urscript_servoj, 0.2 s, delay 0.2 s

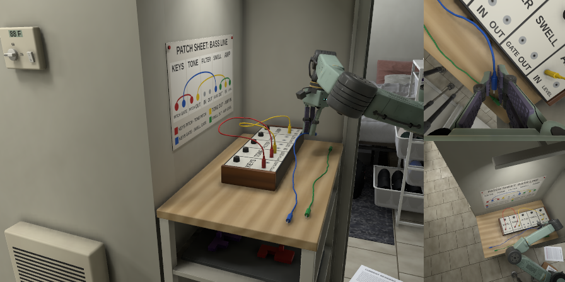R joints -73 107 71 124 73 99 -124, 605 76 99, 6 13 -99, 94 -34 2, 11. Torso joints 610. Base. Camera -43 1181 484, 69 -65 -32, -70 -72 -3
servoj([-1.2792, 1.8739, 1.2459, 2.1634, 1.2687, 1.7259, -2.1616])
rq_move(232)
set_torso([0.610])
set_base([0.000, 0.000, 0.0000])

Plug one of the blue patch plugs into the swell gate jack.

servoj([-1.3859, 1.8436, 1.1152, 2.2942, 1.4476, 1.7105, -1.6548])
rq_move(255)
set_base([0.000, 0.000, 0.0004])
